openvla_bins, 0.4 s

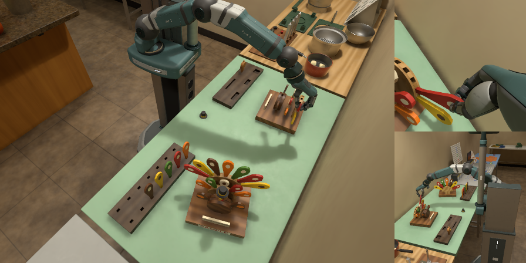R 436 -108 999, -2 68 73, 92 29 -25, 2, tips 15 38 125, 21 56 125, 4 54 126. Base. Camera 920, 1 -60 -80

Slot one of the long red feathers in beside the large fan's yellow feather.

130 128 134 128 129 126 0 128 128 128 128 128 128 128 128 128 128 128 128
